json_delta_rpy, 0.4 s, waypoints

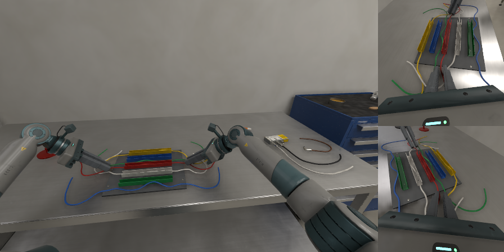R 625 384 872, -12 76 -64, 99 15 -1, 14. L 399 649 873, 57 -38 -72, -55 -83 1, 14. Camera 130 55 1336, 75 50 -44, 56 -83 0

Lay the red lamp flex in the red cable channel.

{"right": {"position": {"x": -0.5, "y": 0.4, "z": -2.8}, "rotation": {"roll": -0.2, "pitch": -0.1, "yaw": -0.1}}, "left": {"position": {"x": 0.0, "y": 0.1, "z": -3.5}, "rotation": {"roll": 0.3, "pitch": 0.1, "yaw": 0.0}}}
